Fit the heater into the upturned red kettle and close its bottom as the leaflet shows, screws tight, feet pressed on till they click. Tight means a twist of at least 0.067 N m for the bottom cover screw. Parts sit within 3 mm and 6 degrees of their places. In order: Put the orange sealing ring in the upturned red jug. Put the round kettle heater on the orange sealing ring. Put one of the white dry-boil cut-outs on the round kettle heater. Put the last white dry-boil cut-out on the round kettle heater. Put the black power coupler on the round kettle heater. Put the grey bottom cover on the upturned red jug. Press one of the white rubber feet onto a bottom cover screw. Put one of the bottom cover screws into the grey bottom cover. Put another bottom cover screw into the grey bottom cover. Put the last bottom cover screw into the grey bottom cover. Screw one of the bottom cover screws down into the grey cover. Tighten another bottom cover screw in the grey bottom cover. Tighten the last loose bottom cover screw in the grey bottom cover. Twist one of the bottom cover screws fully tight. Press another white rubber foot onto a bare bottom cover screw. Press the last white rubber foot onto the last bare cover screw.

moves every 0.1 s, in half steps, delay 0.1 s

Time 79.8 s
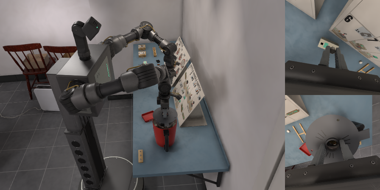C537 R513744524500600500495500400041e490642476 L531774648500600500542500409016e487673677

R500466500
R498446499
R496496499500502500500
R492560502500504500500
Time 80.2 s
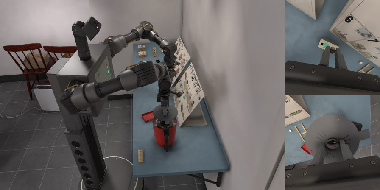C537 R513737524500600500495500400041e489639475 L531774649500600500542500409016e487673677

R494578501
R500560500
R500530500
R497508501
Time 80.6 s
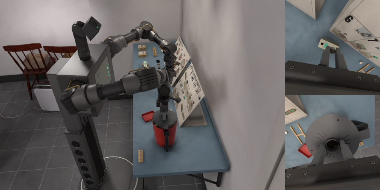C537 R512752525500600500493500400041e492649476 L531774649500600500542500409016e487673677

hold
hold
R501500498
hold
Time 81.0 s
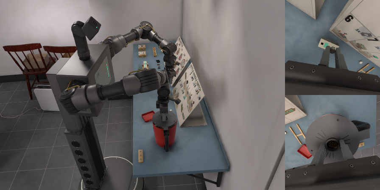C537 R512752525500600500493500400041e492649476 L530774649500600500542500409016e487673677

R502500497
R502500497
hold
hold
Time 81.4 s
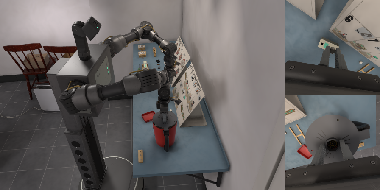C537 R512752524500600500493500400041e492649476 L531774649500600500542500409016e487673677

hold
R498502499
R497504501
R496506502
R499510502500498500500
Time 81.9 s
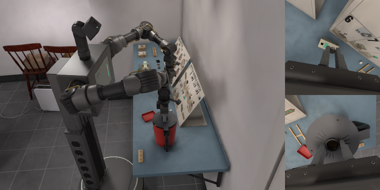C537 R512752524500600500493500400041e492649476 L531774649500600500542500409016e487673677

R500510500
R500510500
R498510499
R498510499
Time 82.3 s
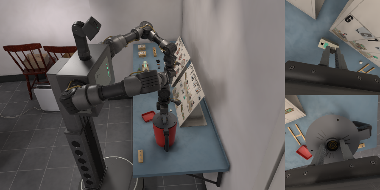C537 R512755525500600500494500400041e493651477 L531774649500600500542500409016e487673677

R498508499
hold
R500498500
R500498500
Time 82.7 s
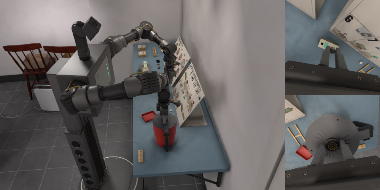C537 R512756524500600500494500400041e493652476 L531774649500600500542500409016e487673677

hold
hold
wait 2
R500498500500502500500
hold
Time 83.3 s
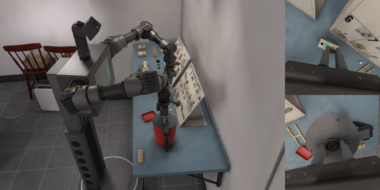C537 R512756524500600500494500400041e493652477 L531774649500600500542500409016e487673677

hold
R499500502
hold
hold
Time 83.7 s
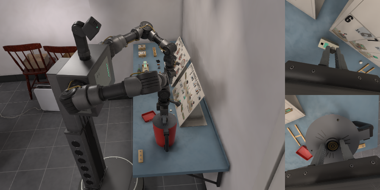C537 R512756525500600500493500400041e493652477 L531774649500600500542500409016e487673677

hold
hold
R498500499
R497500501
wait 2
R497498501
R499496502
R499498502
R499500502500502500500
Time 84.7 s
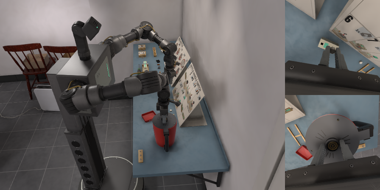C537 R512756525500600500494500400041e493652477 L531774649500600500542500409016e487673677

hold
hold
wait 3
R499502502
hold
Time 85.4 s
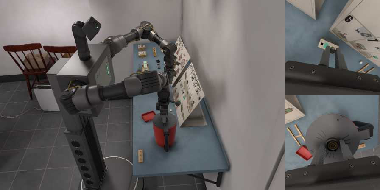C537 R512756525500600499493499400041e493652477 L531774649500600500542500409016e487673677

hold
hold
R498500499500502500514
R498500499500502500509
hold
